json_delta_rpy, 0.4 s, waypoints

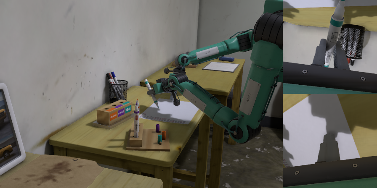R 649 -80 22, 0 43 -90, 0 -90 -43, 0. L 687 66 78, 86 -23 -45, 26 97 0, 15. Camera -248 1451 550, 56 -78 -28, -81 -59 2

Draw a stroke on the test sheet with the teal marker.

{"right": {"position": {"x": -1.6, "y": 0.3, "z": 0.8}}, "left": {"position": {"x": -0.2, "y": 1.3, "z": 0.0}, "rotation": {"roll": 0.1, "pitch": -0.1, "yaw": 0.0}, "grip": 0.00}}
